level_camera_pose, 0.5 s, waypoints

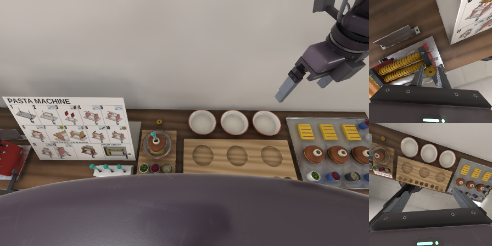R 278 334 259, 0 100 0, 94 0 34, 110. L -727 626 197, 0 100 0, 87 0 -49, 32. Base. Head 0 63. Camera 771, 0 89 45, 100 0 0
R569583315500600500594500534110 L318657299500600500587500451032 B500500500 E500500

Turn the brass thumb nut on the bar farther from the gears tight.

R570583315 L318657299500600500583500556032
